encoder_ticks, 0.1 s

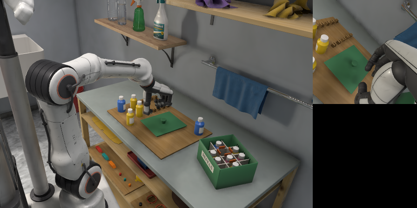R joints -32 -12 122 -22 39 8, 486 259 144, 1 -1 -100, 93 37 1, 20, tips 24 37 155, 24 95 156, 9 62 105, -14 57 94, -30 55 85. Torso joints 343. Base. Camera -40 -658 787, 44 75 -50, 88 -48 4
1683,1906,3441,1792,2492,2139,20,24,37,155,24,95,156,9,62,105,-14,57,94,-30,55,85,343,0,0,2048

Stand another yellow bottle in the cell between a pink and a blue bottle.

1615,1917,3432,1798,2495,2149,20,24,37,154,24,95,156,9,62,105,-14,57,94,-30,55,85,343,0,0,2048
